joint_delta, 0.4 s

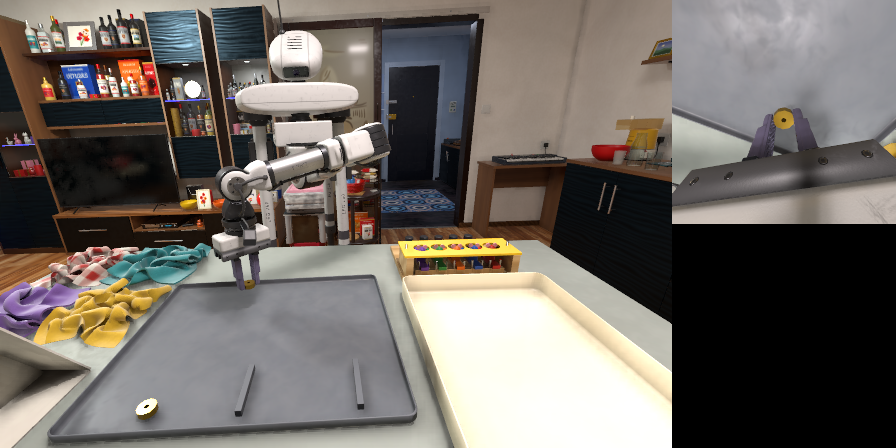R joints -27 109 96 105 73 80 -104, 685 -212 74, 1 0 -100, 48 -88 1, 26. Torso joints 555. Base. Camera 1324 -145 411, -92 21 -33, 23 97 -4

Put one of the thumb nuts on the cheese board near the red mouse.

R369488407537489578415474 B500500500
